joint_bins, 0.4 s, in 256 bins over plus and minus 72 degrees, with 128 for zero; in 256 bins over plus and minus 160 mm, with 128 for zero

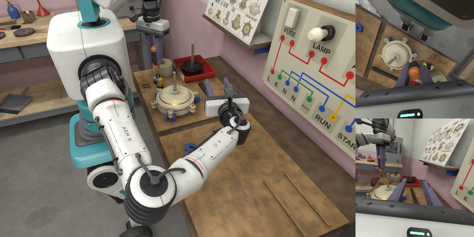R joints 19 81 -33 113 -9 45 -100, 426 -175 209, 28 96 -6, 96 -28 1, 56. L joints 115 30 -83 127 118 -92 -46, 275 80 207, 1 0 -100, -58 81 -1, 29. Torso joints 362. Base. Camera 68 -761 649, 25 70 -67, 94 -35 -2

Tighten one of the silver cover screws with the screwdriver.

128 128 128 128 128 128 128 111 117 127 139 128 124 119 50 0 128 128 128 128
